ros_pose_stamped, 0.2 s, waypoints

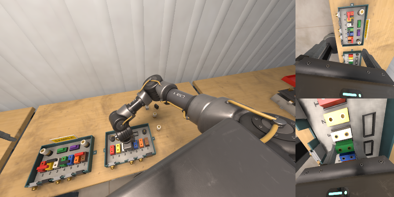R 369 -37 40, 0 0 -100, 96 -26 0, 49. L 430 370 373, 0 0 -100, 84 -54 0, 110. Base. Head -28 49. Camera 119 -37 757, 58 -31 -75, -48 -88 0
right_pose: {position: {x: 0.3693, y: -0.0367, z: 0.0404}, orientation: {x: 0.795, y: 0.606, z: -0.001, w: 0.001}}
right_gripper: {position: 0.0494}
left_pose: {position: {x: 0.4299, y: 0.3705, z: 0.3727}, orientation: {x: -0.878, y: -0.479, z: 0.000, w: 0.000}}
left_gripper: {position: 0.1100}
base: {forward: 0.0000, left: 0.0000, turn_left: 0.000}
head: {pan: -0.497, tilt: 0.851}

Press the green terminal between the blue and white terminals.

right_pose: {position: {x: 0.3694, y: -0.0364, z: 0.0264}, orientation: {x: 0.796, y: 0.606, z: 0.000, w: 0.001}}
right_gripper: {position: 0.0396}
left_pose: {position: {x: 0.4299, y: 0.3703, z: 0.3728}, orientation: {x: -0.878, y: -0.479, z: 0.000, w: 0.000}}
